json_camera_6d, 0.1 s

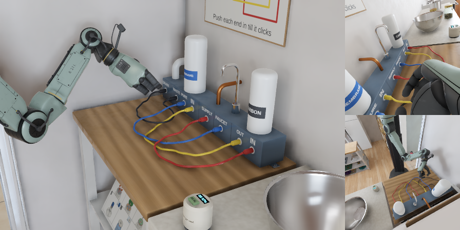R -59 -110 1362, 59 38 71, 51 50 -70, 12, tips 22 34 129, 23 78 131, 8 53 89, -13 48 80. Base. Camera 1465, 0 -91 -41
{"arm": {"position": [-0.059, -0.110, 1.362], "rotation": [0.622, -0.777, -0.098, 0.513, 0.499, -0.699], "gripper": 0.012, "thumb": [0.022, 0.034, 0.129], "index": [0.023, 0.078, 0.131], "middle": [0.008, 0.053, 0.089], "ring": [-0.013, 0.048, 0.080]}, "base": [0.000, 0.000, 0.000]}

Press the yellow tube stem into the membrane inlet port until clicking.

{"arm": {"position": [-0.068, -0.116, 1.361], "rotation": [0.603, -0.789, -0.118, 0.517, 0.499, -0.695], "gripper": 0.012, "thumb": [0.022, 0.034, 0.129], "index": [0.023, 0.078, 0.131], "middle": [0.008, 0.053, 0.089], "ring": [-0.013, 0.048, 0.079]}, "base": [0.000, 0.000, 0.000]}
